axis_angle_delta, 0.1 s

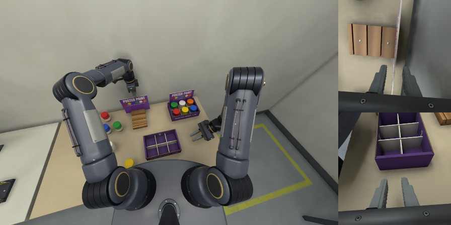R 324 -162 98, -16 73 -66, 98 22 0, 24. L 614 228 204, 0 0 -100, 98 22 0, 28. Base. Head -1 55. Camera 46 -2 788, 57 -1 -82, -2 -100 0

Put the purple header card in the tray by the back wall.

right position: 0.0 0.0 0.0
left position: -0.2 1.0 -2.7; rotation: -0.10 -0.01 1.00 0.1
base: 0.0 0.0 0.0
